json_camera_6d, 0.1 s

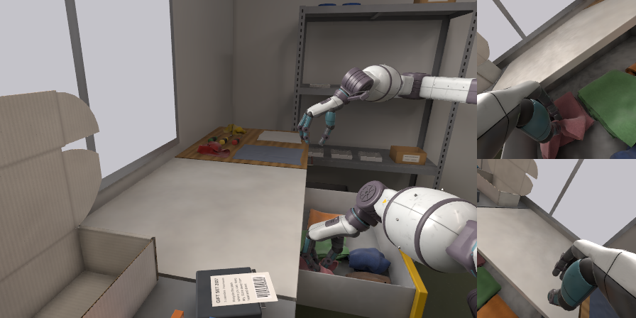R 286 -73 1131, -12 94 31, -99 -12 -1, 32, tips 21 32 153, 30 84 155, 6 84 155. L 238 299 863, -2 95 31, 96 10 -24, 0, tips 18 -51 151, 29 -70 154, 5 -70 154. Base. Camera 1273, 1 -95 -31
{"right": {"position": [0.286, -0.073, 1.131], "rotation": [-0.030, 0.311, -0.950, -0.993, -0.119, -0.008], "gripper": 0.032, "thumb": [0.021, 0.032, 0.153], "index": [0.030, 0.084, 0.155], "middle": [0.006, 0.084, 0.155]}, "left": {"position": [0.238, 0.299, 0.863], "rotation": [0.263, -0.295, 0.919, 0.965, 0.100, -0.244], "gripper": 0.000, "thumb": [0.018, -0.051, 0.151], "index": [0.029, -0.070, 0.154], "middle": [0.005, -0.070, 0.154]}, "base": [0.000, 0.000, 0.000]}

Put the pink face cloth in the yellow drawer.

{"right": {"position": [0.286, -0.073, 1.131], "rotation": [-0.030, 0.311, -0.950, -0.993, -0.119, -0.008], "gripper": 0.032, "thumb": [0.021, 0.031, 0.153], "index": [0.030, 0.084, 0.155], "middle": [0.006, 0.085, 0.154]}, "left": {"position": [0.231, 0.302, 0.867], "rotation": [0.263, -0.295, 0.919, 0.963, 0.132, -0.233], "gripper": 0.000, "thumb": [0.025, -0.072, 0.142], "index": [0.029, -0.054, 0.147], "middle": [0.006, -0.062, 0.151]}, "base": [0.000, 0.000, 0.000]}
